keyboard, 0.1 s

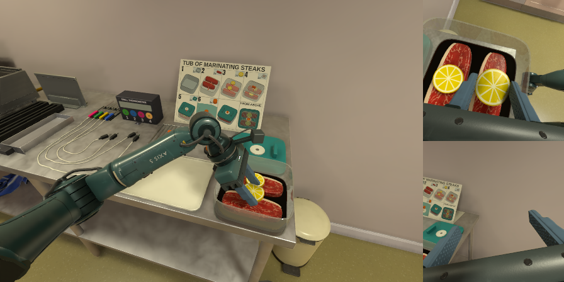R 410 140 229, 8 13 99, 93 -36 -3, 110. L 105 399 309, 57 80 -17, -27 0 -96, 52. Base. Head 14 38. Camera 1328, 0 61 79, 100 0 0

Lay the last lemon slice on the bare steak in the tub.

L> f9 x1
